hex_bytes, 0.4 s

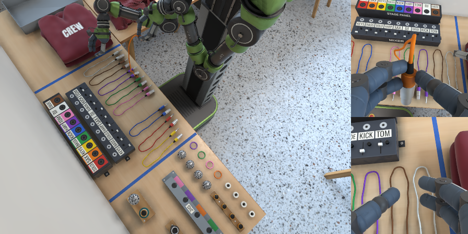R -335 1079 764, -46 81 -38, -63 1 77, 22, tips 0 -20 145, 12 19 147, -12 19 146. L -75 856 704, -53 72 -44, -64 0 77, 9, tips 0 14 144, 12 -10 147, -12 -14 145. Base. Camera 2020, 9 93 35, 100 -9 0

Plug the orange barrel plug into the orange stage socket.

800800800800800800D248008008008008008008008008006FC7DFA037E2788803FFF800800800800800800800800800800800800
